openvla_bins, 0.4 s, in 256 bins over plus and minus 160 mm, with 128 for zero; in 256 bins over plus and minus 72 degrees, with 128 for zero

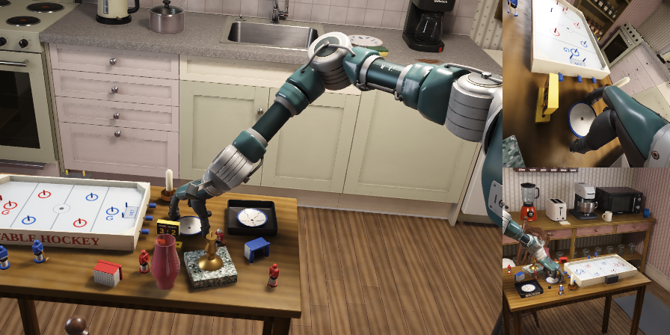R -146 134 1247, -7 86 50, -77 -36 52, 87, tips 15 -4 124, 24 98 126, 7 98 125, -10 40 66, -21 39 59. Camera 770, 7 -86 -50

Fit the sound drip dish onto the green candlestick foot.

128 129 129 128 128 128 204 128 132 128 128 125 128 128 124 128 128 128 128 128 128 128
